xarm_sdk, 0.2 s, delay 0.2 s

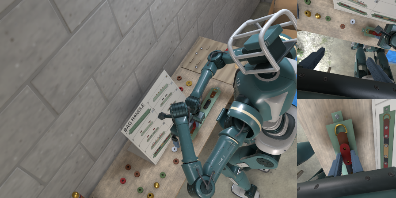R 314 149 28, 0 1 -100, 100 0 0, 23. L 250 344 293, 0 0 -100, 0 -100 0, 110. Base. Camera -143 828 1493, 44 -39 -81, -83 -53 -19
right.set_servo_cartesian([314.3, 148.9, 28.1, -179.9, -0.3, 90.0])
right.set_gripper_position(175)
left.set_servo_cartesian([249.8, 343.7, 293.0, 180.0, 0.0, 0.1])
left.set_gripper_position(850)
base.move(0.0, 0.0, 0.0)

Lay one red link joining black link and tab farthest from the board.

right.set_servo_cartesian([314.6, 148.9, 24.3, -179.9, -0.4, 90.0])
right.set_gripper_position(0)
base.move(-0.1, 0.0, 0.0)
